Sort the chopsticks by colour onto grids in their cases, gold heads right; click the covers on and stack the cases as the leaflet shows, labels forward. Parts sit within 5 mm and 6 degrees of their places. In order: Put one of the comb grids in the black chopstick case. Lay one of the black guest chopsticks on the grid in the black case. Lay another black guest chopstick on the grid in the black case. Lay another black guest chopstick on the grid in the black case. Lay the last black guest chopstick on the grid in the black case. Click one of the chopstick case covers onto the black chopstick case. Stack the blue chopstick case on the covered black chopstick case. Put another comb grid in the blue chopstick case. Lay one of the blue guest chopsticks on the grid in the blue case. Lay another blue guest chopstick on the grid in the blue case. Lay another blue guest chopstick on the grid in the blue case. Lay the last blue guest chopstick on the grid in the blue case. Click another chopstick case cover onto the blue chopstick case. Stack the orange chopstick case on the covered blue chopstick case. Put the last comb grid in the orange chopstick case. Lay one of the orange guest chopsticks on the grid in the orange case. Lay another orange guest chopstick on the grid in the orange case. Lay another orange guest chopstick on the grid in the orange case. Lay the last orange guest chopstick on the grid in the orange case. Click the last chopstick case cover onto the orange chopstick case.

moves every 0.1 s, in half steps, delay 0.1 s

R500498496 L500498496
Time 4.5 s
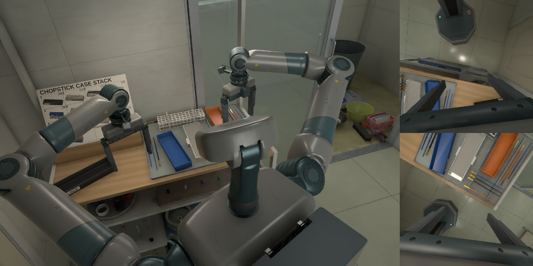C538 R528670487500600500580500560128e611617474 L426673437500600500420500440128e377620369

B501498497
B505494488
B509489476
B514483464
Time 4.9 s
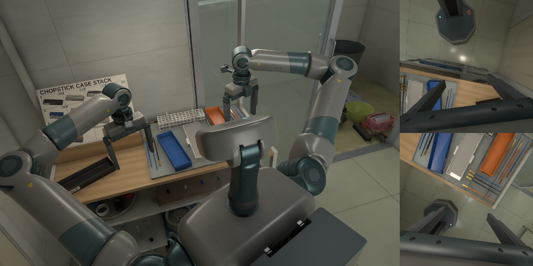C538 R534670489500600500582500557128e617617474 L430673443500600500418500443128e379620378

L504500504 B518476453
R504500502 B521471444
B523468436
B525465430
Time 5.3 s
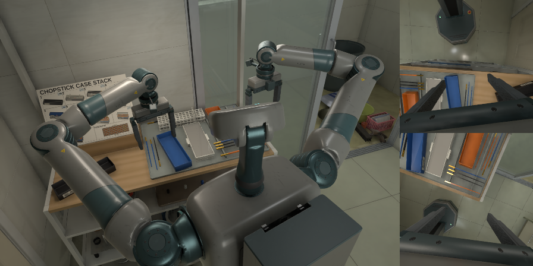C538 R564670500500600500591500542128e643617470 L454673472500600500410500457128e393620415

B526463425
B527461423
B527461423
B527462424
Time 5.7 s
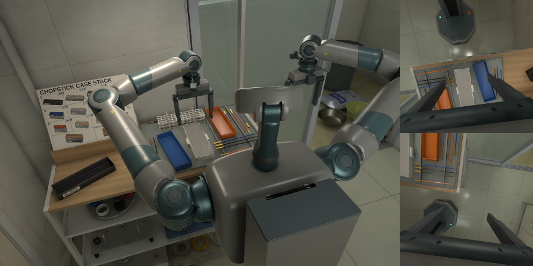C538 R607670505500600500598500521128e678617458 L494673502500600499402500479128e421619461

B526464428
B524467433
B521471441
B518475450
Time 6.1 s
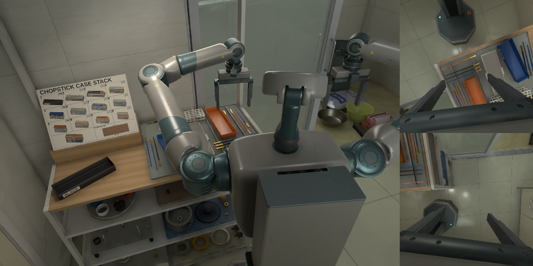C538 R646670501499600500600501500128e705617441 L535673522499600499400499499128e455619496

B515480460
B511486471
B506493483
hold
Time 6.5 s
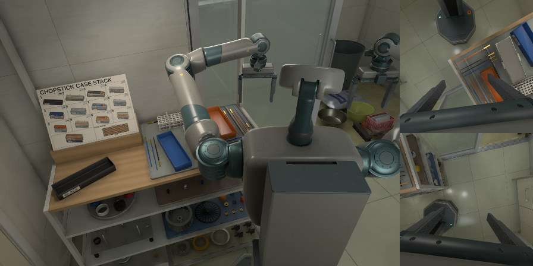C538 R663671497499600500600501491128e716617432 L555673527499600500400499509128e472619509

hold
hold
hold
hold
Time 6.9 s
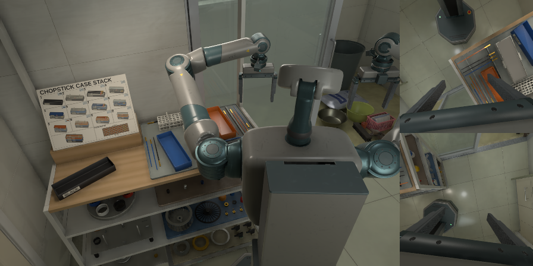C538 R662670496500600500600500491128e716617431 L554673527500600500400500509128e472620509

hold
hold
hold
hold
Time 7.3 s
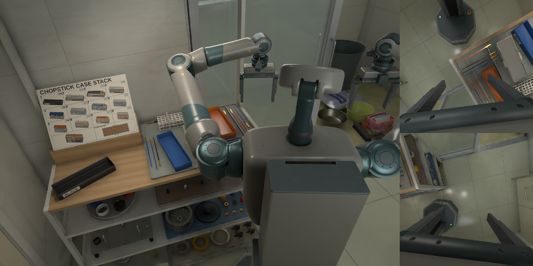C538 R663670496500600500600500491128e716617432 L554673527500600500400500509128e472620509

hold
hold
L492498501
L481498508500498500500
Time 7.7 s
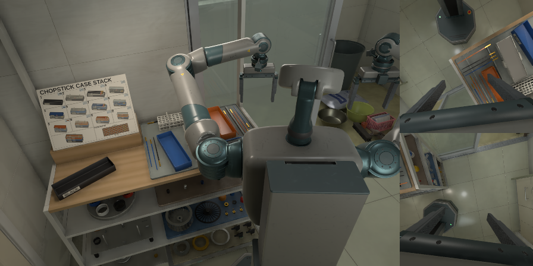C538 R663670496500600500600500491128e716617432 L554673527500600500400500509128e472620509

L458498529500496500500
L430500548500492500500
L398500572500488500500
L374502590500486500500
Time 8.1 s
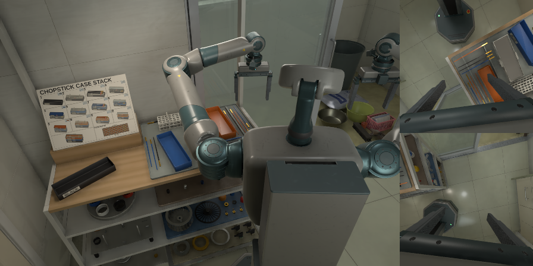C538 R663670496500600500600500491128e716617432 L544673534500600499400500505128e465622508

L361514599500484500500e426526478
L357532603500484500460e430532478
L355562604502482500460e435544481
L353590606502482500460
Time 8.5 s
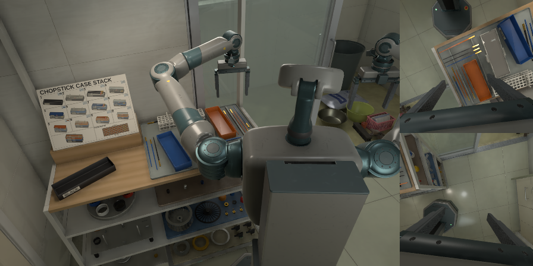C538 R663670496500600500600500491128e716617431 L522678551501600499400500496095e453627504

L353612606502482502460
L353624606502484502460
L353630604502484502463
L357628603504484502500
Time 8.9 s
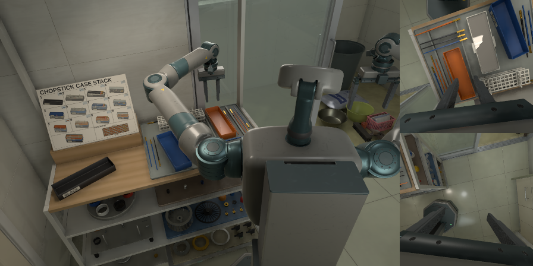C538 R663670496500600500600500491128e716617431 L498697569501600498401500486020e446638502

L370616592504484502500
L391598577504488502500
L423570554504492500500
L453542534
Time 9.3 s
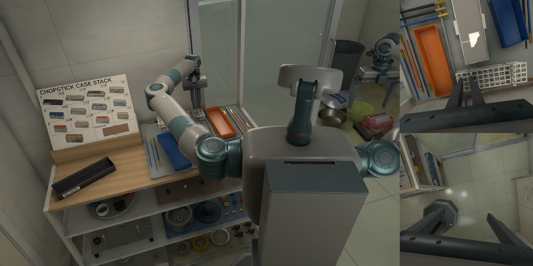C538 R663670496500600500600500491128e716617431 L478714582501600498402500478020e447647504

L479518516
L494506505502498502500
hold
hold
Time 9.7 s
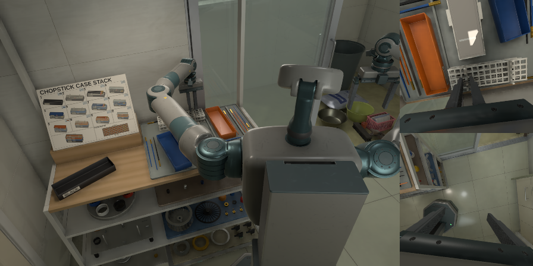C538 R663670496500600500600500491128e716617431 L476717585500600499403500477020e447649504

hold
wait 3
L498496496
hold
hold
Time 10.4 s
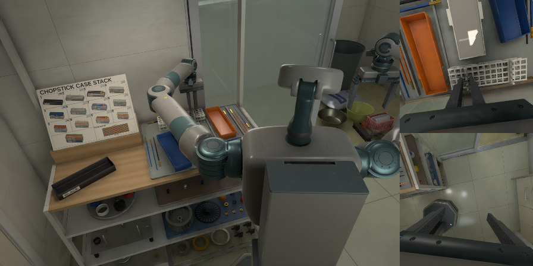C538 R663670496500600500600500491128e716617431 L476717585500600500403500477020e447649504

hold
L500502498
L500510498
L500522496
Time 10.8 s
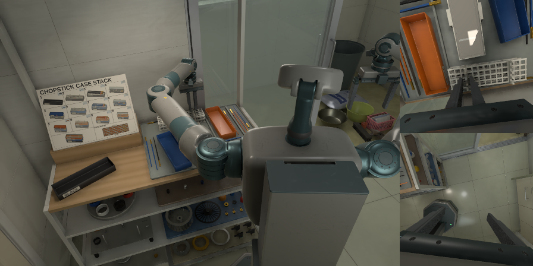C538 R663670496500600500600500491128e716617431 L476717585500600500403500477020e447649504

L500532496
L500530498
L500524498
hold
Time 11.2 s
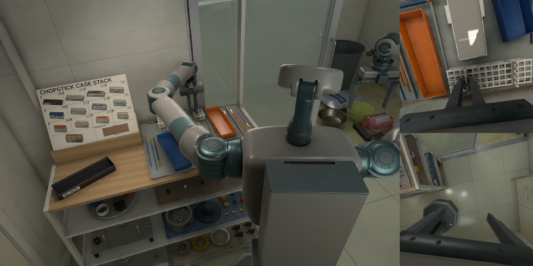C538 R663670496500600500600500491128e716617431 L476722585500600499403500477020e447651504

hold
L498500498
L498498498500500500480
hold
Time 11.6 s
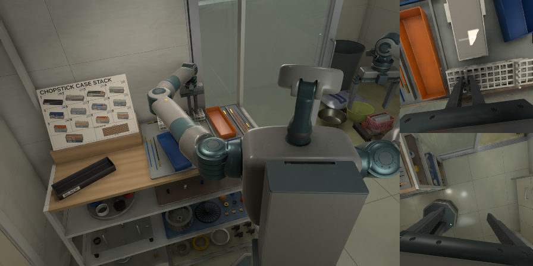C538 R663670496500600500600500491128e716617431 L476723584500600500403500477011e447652504

hold
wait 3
L499488490
L498476478
L496462450502496500500
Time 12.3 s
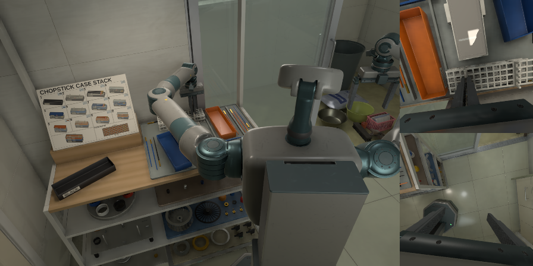C538 R663670496500600500600500491128e716617431 L476722584500600499403500477005e446651503

L495454415502494500500e428472454
L488464377500492500500
L482478348500490500500
L476492331498488500500
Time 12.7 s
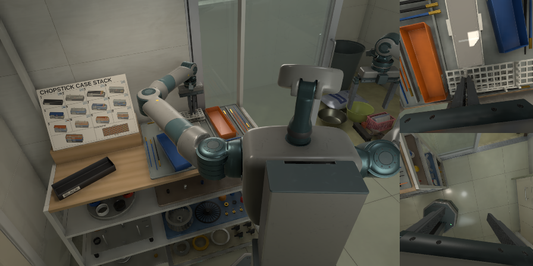C538 R663670496500600500600500491128e716617431 L475716570499600501404499474005e431647492

L468496325498488500500
L460498326498488500500
L450498327498488502500e406498380
L438498330498486502500
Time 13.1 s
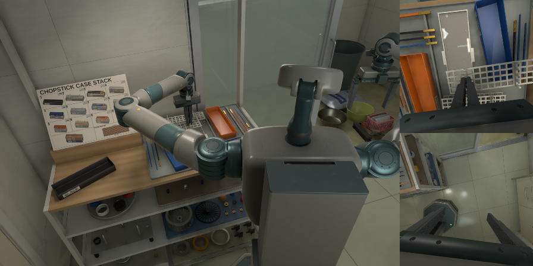C538 R663670496500600500600500491128e716617432 L469716542498600502406499467005e413648473

L425498335500486502500
L410498344500486502500
L396500355500488502500
L380500370498488502500
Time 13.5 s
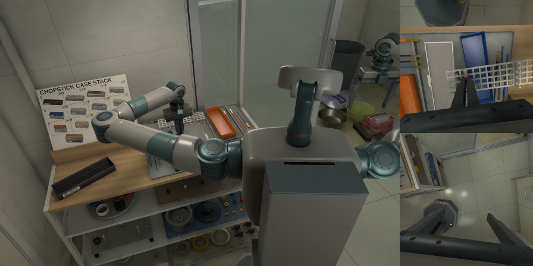C538 R663670496500600500600500491128e716617432 L457716516497600503408498460005e399649448

L367500383498488502500
L354498402500486502500
L342498419500486502500
L334498440502486504500
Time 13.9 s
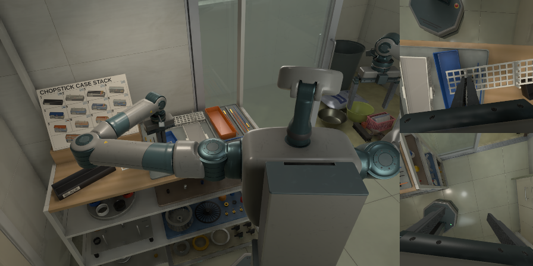C538 R662670496500600500600500491128e716617432 L435716497496600503411498454005e393652419

L329498456502488504500
L325498476502488504500
Re502500502 L322498489502486504500e502504454
L321498503502486504500e501506482
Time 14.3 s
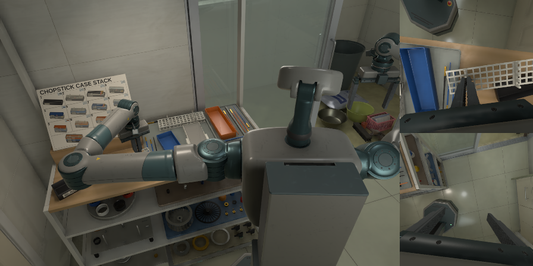C538 R662670496500600500600500491128e716617432 L407716490496600503415498447005e393652404

L322498513503486506500
L326498522503488506500
L331502528503488506500
L349514534502490504500
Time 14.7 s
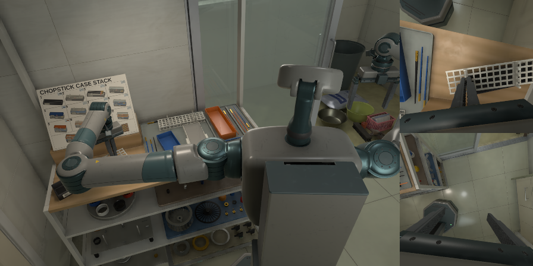C538 R662670496500600500600500491128e716617432 L378716492494600504419498441005e393652406

L371526532502490504500
L410532525
L447528516502496506500
L475516508
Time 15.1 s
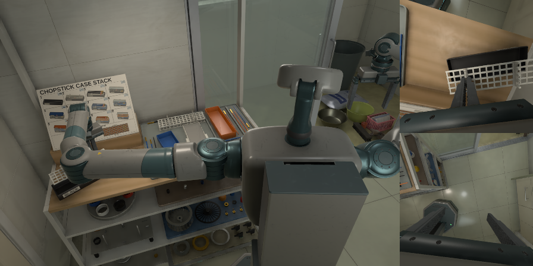C538 R662670497500600500600500491128e716617432 L357720497494600504422498437005e393651415

hold
hold
hold
hold
